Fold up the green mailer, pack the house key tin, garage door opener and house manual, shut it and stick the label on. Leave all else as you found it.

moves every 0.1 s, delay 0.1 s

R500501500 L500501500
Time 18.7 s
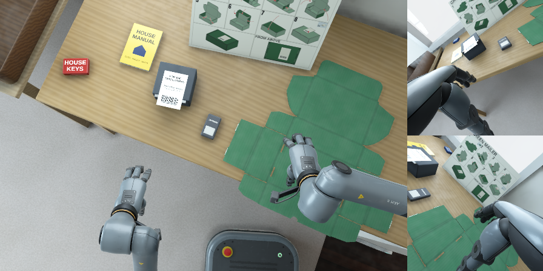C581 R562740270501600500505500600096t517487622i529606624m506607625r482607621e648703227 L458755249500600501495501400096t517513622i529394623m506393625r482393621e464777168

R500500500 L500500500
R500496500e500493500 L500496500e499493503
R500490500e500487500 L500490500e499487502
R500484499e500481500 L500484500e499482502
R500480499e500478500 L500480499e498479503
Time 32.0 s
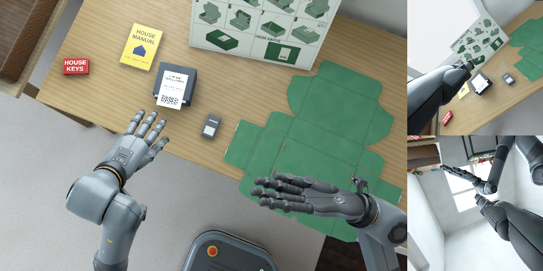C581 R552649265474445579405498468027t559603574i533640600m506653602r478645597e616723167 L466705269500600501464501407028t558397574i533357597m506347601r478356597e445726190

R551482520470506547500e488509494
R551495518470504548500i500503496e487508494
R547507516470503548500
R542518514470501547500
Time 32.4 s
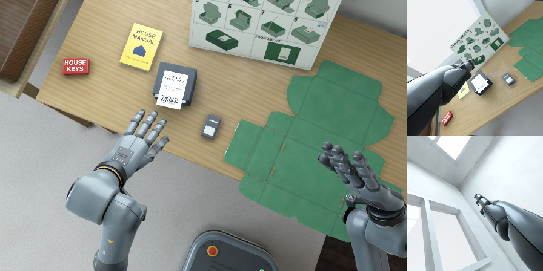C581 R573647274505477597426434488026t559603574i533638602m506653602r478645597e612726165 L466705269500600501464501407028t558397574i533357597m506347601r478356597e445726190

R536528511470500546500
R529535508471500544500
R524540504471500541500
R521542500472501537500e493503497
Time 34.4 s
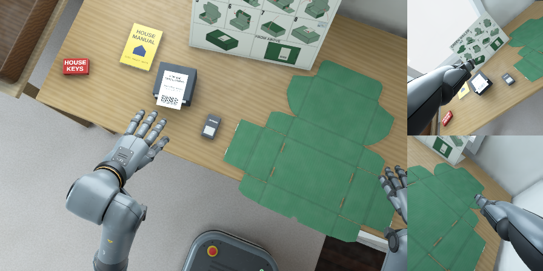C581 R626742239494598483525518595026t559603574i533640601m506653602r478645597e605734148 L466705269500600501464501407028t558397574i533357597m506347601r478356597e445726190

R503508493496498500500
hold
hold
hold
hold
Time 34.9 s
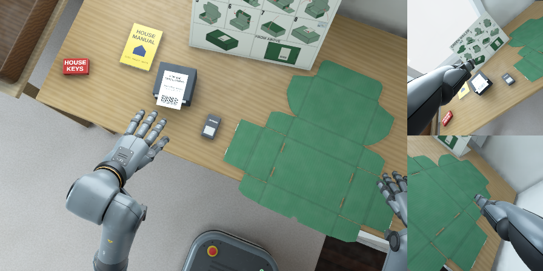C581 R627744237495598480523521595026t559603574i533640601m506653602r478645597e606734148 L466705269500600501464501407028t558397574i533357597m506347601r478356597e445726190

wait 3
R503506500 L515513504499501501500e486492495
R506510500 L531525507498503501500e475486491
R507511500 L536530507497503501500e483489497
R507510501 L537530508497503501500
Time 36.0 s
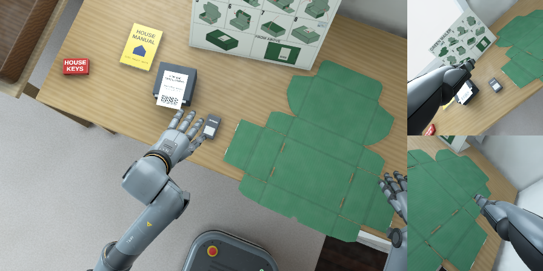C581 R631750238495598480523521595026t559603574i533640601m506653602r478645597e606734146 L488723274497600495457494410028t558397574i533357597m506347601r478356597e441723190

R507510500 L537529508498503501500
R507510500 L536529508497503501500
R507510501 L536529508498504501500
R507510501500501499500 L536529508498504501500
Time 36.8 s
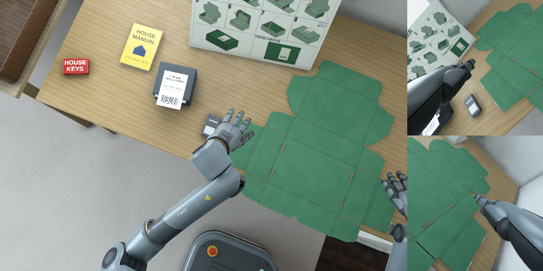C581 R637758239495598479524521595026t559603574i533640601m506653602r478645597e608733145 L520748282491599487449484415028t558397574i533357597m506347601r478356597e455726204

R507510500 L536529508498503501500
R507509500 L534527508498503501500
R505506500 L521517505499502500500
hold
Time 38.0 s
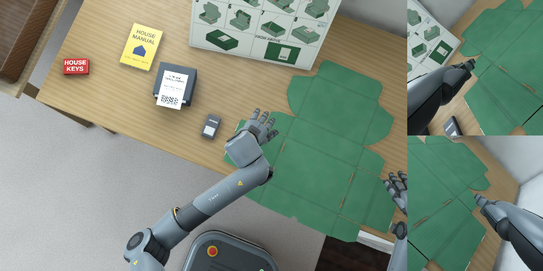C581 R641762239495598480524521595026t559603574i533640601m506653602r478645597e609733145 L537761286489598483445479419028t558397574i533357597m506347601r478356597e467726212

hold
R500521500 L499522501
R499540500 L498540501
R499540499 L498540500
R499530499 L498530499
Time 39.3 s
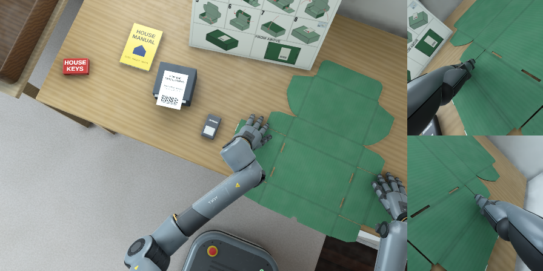C581 R640780238496598482524518595028t559603574i533641599m506655600r478645597e606735141 L536779285490598484445481418029t558397574i533357597m506346600r478356597e467729207

R493503498i500502495m500497504 L504504492m500503502
R486503497i500502495 L505504484m500501500
R481502495i500501497m500497504 L498503482m500503502
R479502493i500500501m500495506 L487503484m500501500
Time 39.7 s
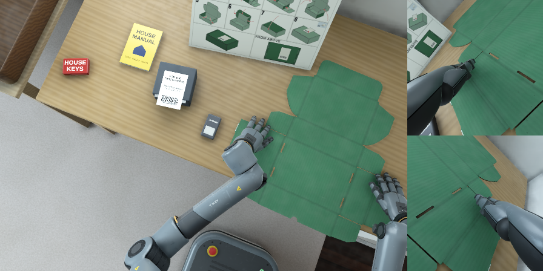C581 R637780238496598482525519595029t558603574i533643595m506655599r478645597e604735140 L538779283490598485446481418028t558397574i533357597m506346601r478356597e467730205

R479502490498499501500i500498504m500494507e497501488 L480503482498499501500m500503501
R480503485498498501500i500499502m500493507e503500481 L478504478m500500498
R480504482497497501500m500497502e501500480 L479503476498498502500m500500497
R480505481497497501500m500498501 L480502477498498502500m500501499
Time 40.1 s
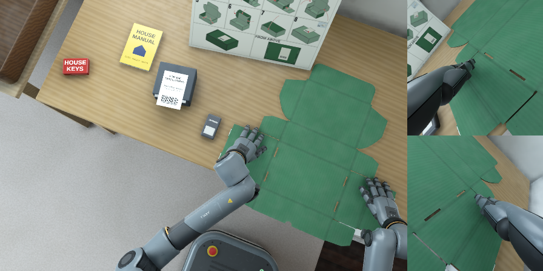C581 R629780234496598482524518595027t558603574i533642597m506652603r478645597e602736134 L531780275490598484446481418029t558397574i533357597m506346599r478356597e460731198

R483505483m500499500 L483502482498498501500m500502500
R486505487497498501500m500498499 L487502486i500503503m500502502
R492505493 L493502493m500502503
Rm500495502 L498503498i500502501
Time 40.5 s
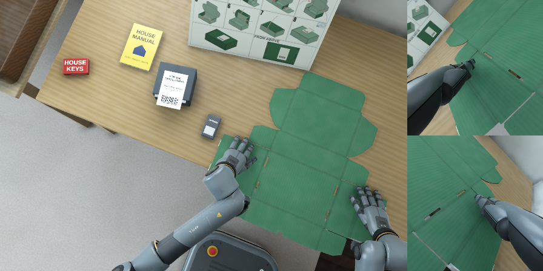C581 R622780227497598482521518596028t558603574i533643596m506653602r478645597e599736127 L524780266490598483448480417028t558397574i533358597m506346597r478356597e454731190

Rm500497501 Li500499498m500502503
Lm500502503
R499501499m500497503 L500502500m500502504
R501488500m500497504 L500498504499501500500m500503504
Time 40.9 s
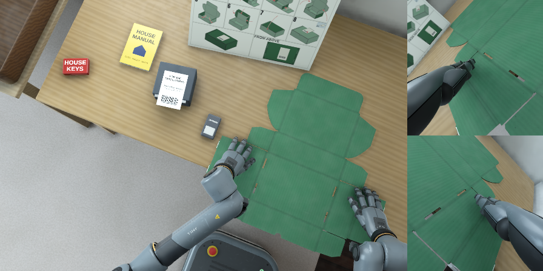C581 R622780227497598481521519596028t558603574i533643596m506653598r478645597e599736126 L523780266489598483449480417028t558397574i533358596m506346598r478356597e453731189

R502477500499498501500m500497504 L499495508500502500500m500503504
R500481498501492501500m500499503 L495493513501505499500m500504505
R496492495502486501500 L492491516502508498500m500501502
R495499493503483501500 L491490518503509497500m500499500
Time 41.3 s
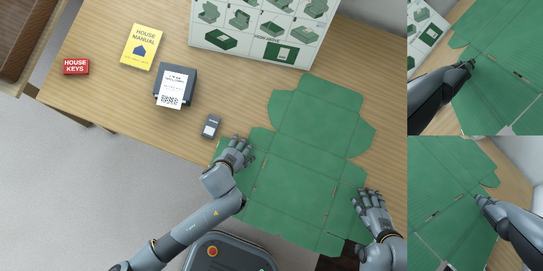C581 R622773226497598481515519597027t558603574i533643596m506650602r478645597e601736126 L522778269490598484445481419027t558397574i533357596m506349603r478356597e452730191

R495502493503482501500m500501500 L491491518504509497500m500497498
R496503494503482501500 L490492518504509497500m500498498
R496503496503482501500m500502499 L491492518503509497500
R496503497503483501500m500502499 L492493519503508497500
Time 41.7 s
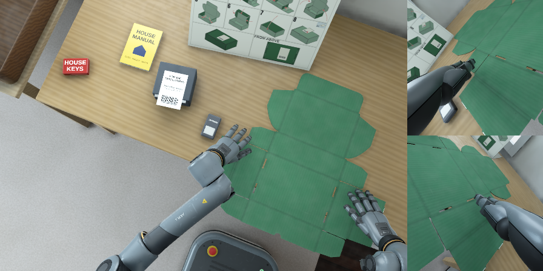C581 R620773224500599485489515598027t558603574i533643596m506651603r478645597e606734122 L518773277492599491434488426028t558397574i533357596m506347601r478356597e448726196

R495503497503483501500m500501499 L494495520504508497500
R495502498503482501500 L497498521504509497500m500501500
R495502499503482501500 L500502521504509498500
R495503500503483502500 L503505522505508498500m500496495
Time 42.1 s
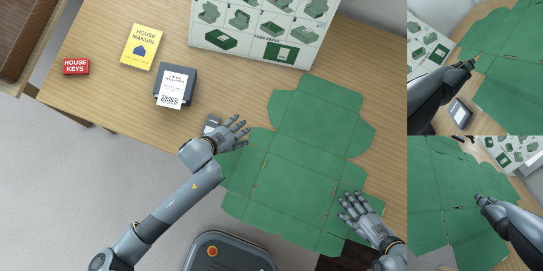C581 R618774222503599490463511592028t558603574i533643596m506653602r478645597e611732120 L516770286495600497424494435026t558397574i533357596m506351606r478356597e446723201

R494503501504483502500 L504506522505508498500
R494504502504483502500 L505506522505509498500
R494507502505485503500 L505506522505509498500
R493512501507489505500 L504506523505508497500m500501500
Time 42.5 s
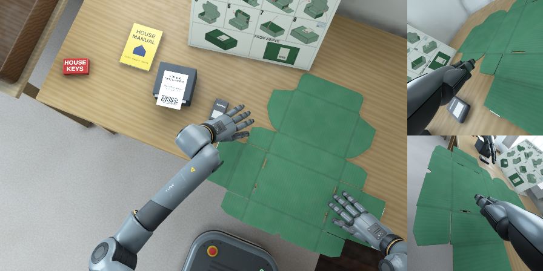C581 R615775223502600496439505579028t558603574i533643596m506653601r478645597e616729121 L517772296498600504416501446026t558397574i533357596m506350605r478356597e448721208

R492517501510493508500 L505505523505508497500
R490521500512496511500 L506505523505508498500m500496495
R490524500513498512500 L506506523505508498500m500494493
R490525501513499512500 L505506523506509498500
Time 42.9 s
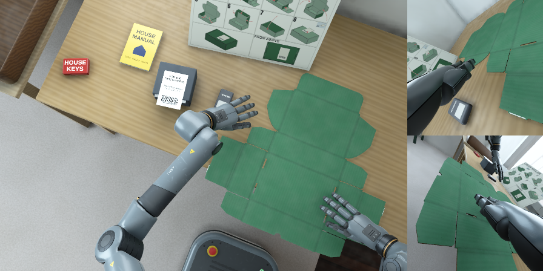C581 R611781224491599509430487570028t558603574i533643596m506653601r478645597e615730119 L519774306502599512410507457025t558397574i533357596m506353608r478356597e453718215

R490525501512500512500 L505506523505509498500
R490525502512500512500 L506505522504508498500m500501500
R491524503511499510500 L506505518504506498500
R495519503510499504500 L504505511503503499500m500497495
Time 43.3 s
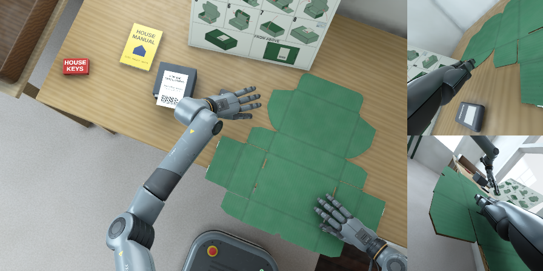C581 R606791225472592527435461565028t558603574i533643596m506653601r478645597e609732119 L522776316507598518406512470026t558397574i533357596m506351606r478356597e460715223

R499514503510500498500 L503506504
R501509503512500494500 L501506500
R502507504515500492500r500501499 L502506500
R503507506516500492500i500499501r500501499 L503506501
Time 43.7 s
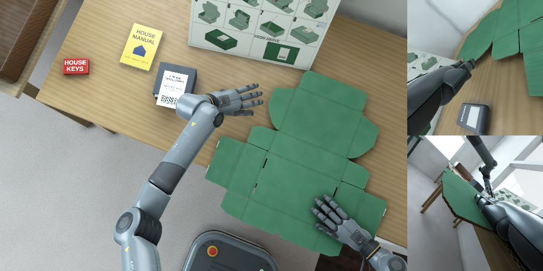C581 R605796228472585545434449555028t558604574i533643595m506654600r478645596e605734121 L523778319508597521405514472026t558397574i533357596m506350606r478356597e464715226

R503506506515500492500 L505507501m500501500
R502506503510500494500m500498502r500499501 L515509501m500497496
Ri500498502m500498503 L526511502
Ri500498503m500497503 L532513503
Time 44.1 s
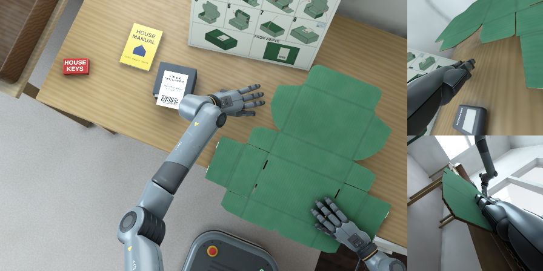C581 R606796230478577560430445546029t558604574i533644595m506654599r478647595e602735121 L526781319509597521405514472025t558397574i533357596m506352608r478356597e467715226

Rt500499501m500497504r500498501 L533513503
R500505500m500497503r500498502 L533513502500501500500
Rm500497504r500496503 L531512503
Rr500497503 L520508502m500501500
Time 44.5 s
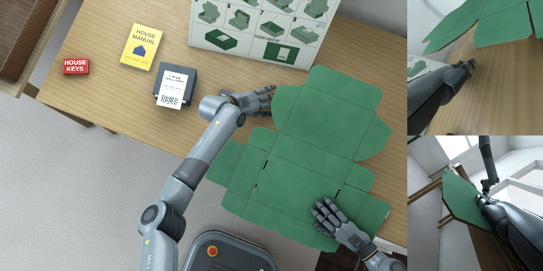C581 R606796230478577560430445545029t556603574i533643596m506654600r478645595e602735121 L542786321509598520405514473026t558397574i533357596m506350606r478356597e483713231

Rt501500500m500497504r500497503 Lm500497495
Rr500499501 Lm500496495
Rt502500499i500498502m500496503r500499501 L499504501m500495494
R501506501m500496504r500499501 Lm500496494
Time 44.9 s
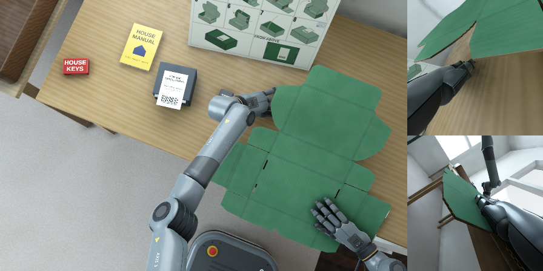C581 R606796230478577561430445545028t557603574i533643596m506653601r478644596e602735121 L545787321509597521405514473027t558397574i533357596m506349605r478356597e485713231

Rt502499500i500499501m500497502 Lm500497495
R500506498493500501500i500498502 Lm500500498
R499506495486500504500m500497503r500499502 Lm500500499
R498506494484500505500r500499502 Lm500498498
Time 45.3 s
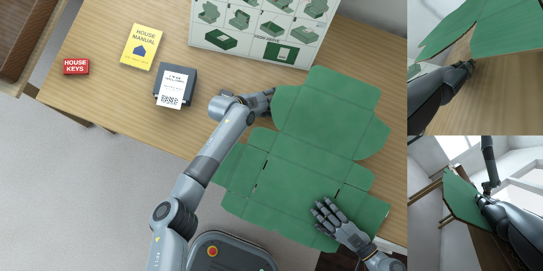C581 R606796229476580556431446548028t557603574i533643596m506653601r478644596e603734121 L545787321509597521405514473027t558397574i533357596m506349604r478356597e485713231

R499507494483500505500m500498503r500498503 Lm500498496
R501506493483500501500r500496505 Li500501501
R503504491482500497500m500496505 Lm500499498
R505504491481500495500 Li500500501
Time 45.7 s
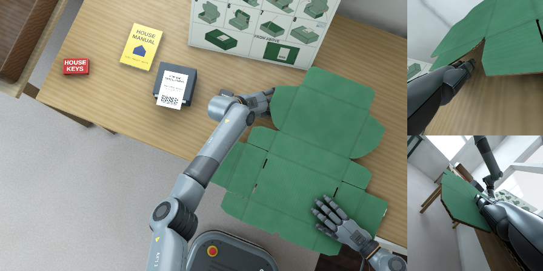C581 R605796226471588537434454559030t558603574i533644595m506655599r478646594e608733121 L545787321509597521405514473027t558397574i533358597m506348604r478356597e485713231

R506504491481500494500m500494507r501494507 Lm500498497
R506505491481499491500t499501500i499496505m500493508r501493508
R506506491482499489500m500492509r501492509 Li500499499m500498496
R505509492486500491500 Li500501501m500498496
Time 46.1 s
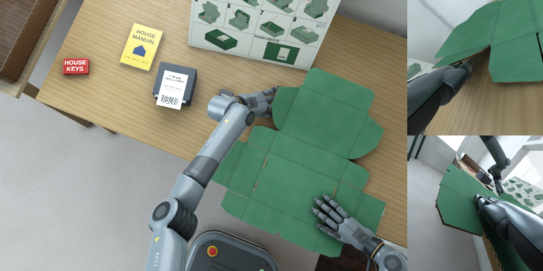C581 R606794224476595520431469566032t559603574i534646593m506657596r478647593e612731120 L545787321509597521405514473027t558397574i533358597m506349604r478356597e485713231

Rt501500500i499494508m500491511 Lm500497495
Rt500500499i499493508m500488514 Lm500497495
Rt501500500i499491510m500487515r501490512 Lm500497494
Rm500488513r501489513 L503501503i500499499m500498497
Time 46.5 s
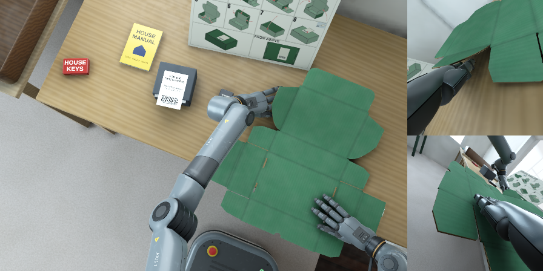C581 R607793223481597515430476567033t560603574i534646593m506658595r478648592e613731120 L545787321509597521405514473027t558397574i533358598m506348603r478356597e485713231

Rm500488514r501488513 L511497507502502499500i500499498
Ri499491510m500487514 L519491510505505497500i500500499m500498498
Rt499500500i499491510m500487514r501488513 L517481505505505496500i500499498
Rt498501500i499490510m500485515r502487514 L511472496504505496500
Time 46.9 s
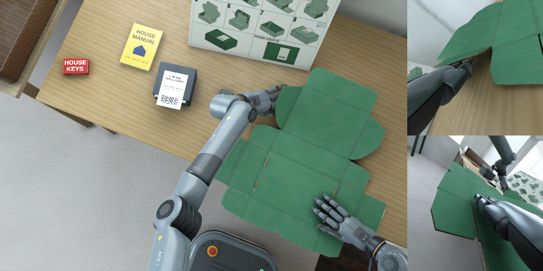C581 R607792223480597516431475568031t560603574i534645594m506657596r478647594e613731120 L549785323512596524404517477027t558397574i533358597m506349604r478356597e488710233

Ri499490510m500485515r502486515 L507470489502508496500i500499499m500498497
R503516493i499490510m500485515 L507472484500511496500
Rt500500501m500486515 L507475479498512496500
Rt501500500i499491509m500485515r502487513 L506479475497512496500m500498498
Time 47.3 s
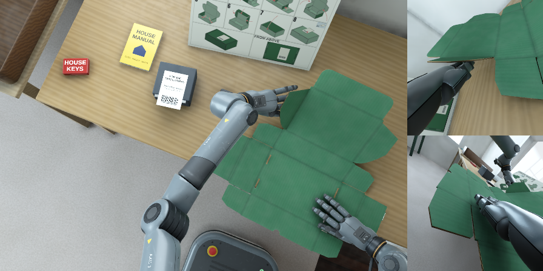C581 R607792223480597516431475568029t558603574i533643596m506655599r478645596e613731120 L552772319520594526403524489027t555396574i533357596m506347602r478356597e479713230

Rt499500500 L503483472496511498500t504501500m500498498
Rt498501500m500484516 L499486469495511500500m500498497
Rt499500500i499491509m500483516 L496490468494511501500t505501500m500499498
Rm500483517 L495495467493510502500
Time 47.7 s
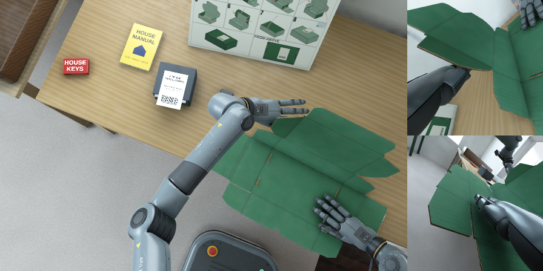C581 R608792223480597517431474568029t558603574i533642596m506655599r478645596e613731119 L553763306527595517404527504027t556396574i533357596m506347601r478356597e471715228

Ri499491509 L495499466492509503500t504501500m500498498e483499495
Rm500482517r502487512e500501504 L494502466493509503500t501500500m500498498e483499495
L492505466495508503500m500498497
L491508465496506503500t504502500m500498498
